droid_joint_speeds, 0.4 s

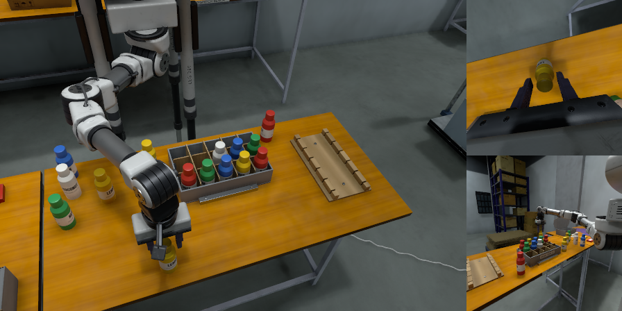R joints 41 102 -86 64 -81 99 25, 865 -96 108, 0 0 -100, -1 -100 0, 48. Torso joints 595. Base. Camera 1255 -124 824, -62 28 -73, 34 94 6

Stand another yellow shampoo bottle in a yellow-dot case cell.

[0.00, 0.00, 0.00, 0.00, 0.00, 0.00, 0.00, 0.80, 0.000, 0.000, 0.000, 0.000]
